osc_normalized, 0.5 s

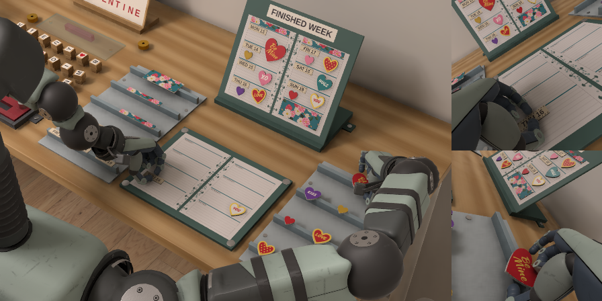R 606 -342 4, 3 26 -96, 85 50 17, 33, tips 13 8 92, 13 70 93, 5 37 63, -8 34 56. L 436 27 0, -4 -37 -93, -99 12 -1, 3, tips 15 -26 91, 16 -47 92, 5 -36 58, -8 -35 51. Base. Camera -338 -545 1011, 63 34 -70, 47 -88 0

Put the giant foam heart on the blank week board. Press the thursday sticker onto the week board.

[0.017, 0.006, 0.037, 0.000, 0.000, 0.000, 0.19, 0.000, 0.000, 0.000, 0.000, 0.000, 0.000, 0.000, 0.000, 0.000, 0.000, 0.000, 0.000, 0.004, 0.000, 0.015, -0.011, -0.005, 0.001, 0.79, 0.001, 0.018, 0.001, -0.007, -0.047, 0.000, 0.000, 0.000, 0.014, 0.000, 0.006, 0.019, 0.000, 0.000, 0.000]
